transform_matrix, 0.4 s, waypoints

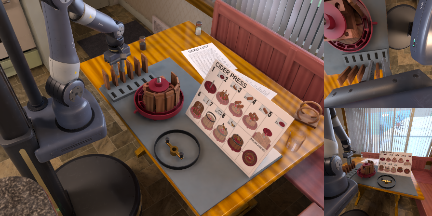R 323 127 951, 0 -1 -100, -97 -26 0, 22. Base. Camera -15 -916 1862, 32 60 -73, 88 -48 0
matrix: 0.260 -0.965 0.000 0.323 -0.965 -0.260 -0.008 0.127 0.008 0.002 -1.000 0.951; gripper: 0.022
base: 0.000 0.000 0.000

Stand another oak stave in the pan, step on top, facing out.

matrix: 0.112 -0.994 -0.001 0.281 -0.994 -0.112 0.002 0.226 -0.002 0.001 -1.000 0.925
